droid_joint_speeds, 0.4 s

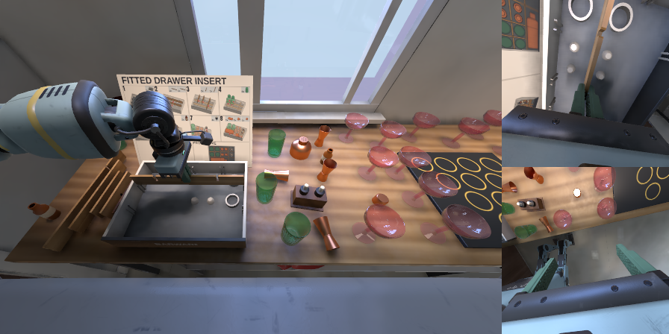R joints 56 121 4 121 133 -102 29, 279 -413 375, 0 0 -100, 0 -100 0, 110. L joints 122 43 -100 111 -90 82 -22, 471 187 92, 0 0 -100, -100 1 0, 5. Torso joints 397. Base. Head 0 52. Camera 193 1 494, 62 0 -79, 0 -100 0

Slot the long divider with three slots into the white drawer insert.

[0.00, 0.00, 0.00, 0.00, 0.00, 0.00, 0.00, 0.00, -0.17, -0.02, -0.07, -0.04, -0.18, -0.13, 0.00, 1.00, 0.000, 0.000, 0.000, 0.000, 0.00, 0.00]
